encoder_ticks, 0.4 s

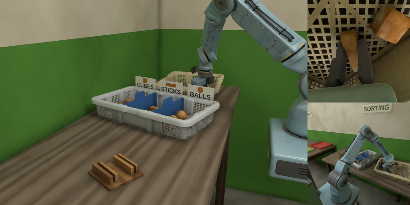R joints 4 45 -39 111 34 33 130, 481 -289 25, 6 -19 -98, -47 -87 14, 18. Torso joints 462. Base. Camera 245 989 374, 35 -89 -30, -93 -36 0
2093,2555,1603,3308,2432,2429,3533,18,462,0,0,2048

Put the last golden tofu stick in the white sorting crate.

2076,2539,1579,3304,2406,2458,3540,17,462,0,0,2048
